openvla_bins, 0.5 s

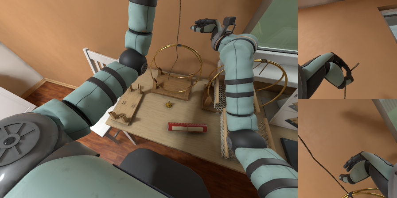R 188 -296 420, -77 -43 47, 61 -72 35, 19, tips 13 24 105, 17 55 105, 3 55 106. L 124 -484 199, 80 -40 46, 29 91 29, 0, tips 15 -33 91, 16 -43 92, 5 -38 53. Base. Head 24 49. Camera 1353, -5 -56 -83

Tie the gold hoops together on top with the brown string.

128 128 127 129 128 128 60 128 128 128 128 128 128 128 128 128 127 128 126 128 128 128 0 128 128 128 128 128 128 128 128 128 128 128 128 128 128
